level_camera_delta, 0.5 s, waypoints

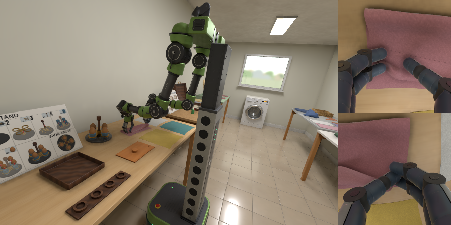R -161 511 1455, 0 100 0, 55 0 83, 0, tips 0 0 144, 12 2 146, -12 5 147. L -290 542 1280, 0 100 0, 56 0 83, 22, tips 0 20 145, 12 -19 147, -12 -19 147. Base. Camera 1381, 3 26 97, 99 -11 0

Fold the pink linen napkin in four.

R501501500t500521486i500483490m500480489 L500501500500501500491t500496500i500505500m500505500 B500500500
